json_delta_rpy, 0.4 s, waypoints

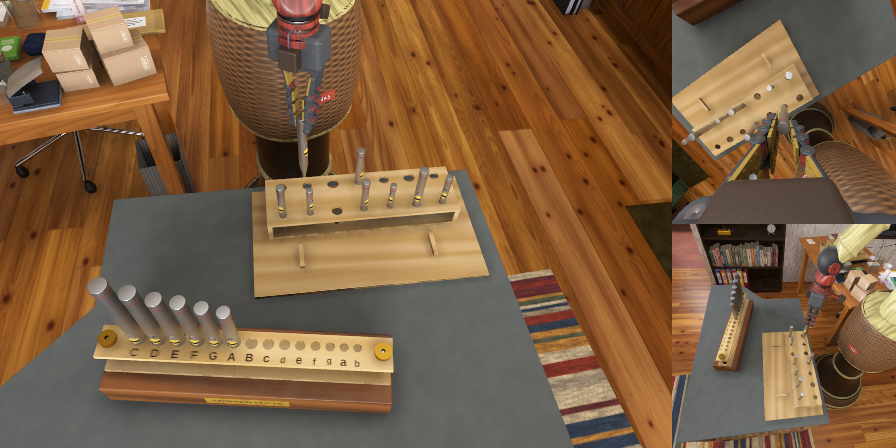R 410 -171 262, 1 -1 -100, -80 -60 0, 17. Camera 1012 -478 860, -49 32 -81, 52 85 2

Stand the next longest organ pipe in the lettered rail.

{"arm": {"position": {"x": 108.3, "y": -93.9, "z": 25.2}, "rotation": {"roll": 0.4, "pitch": 0.7, "yaw": -21.2}, "grip": 0.00}}
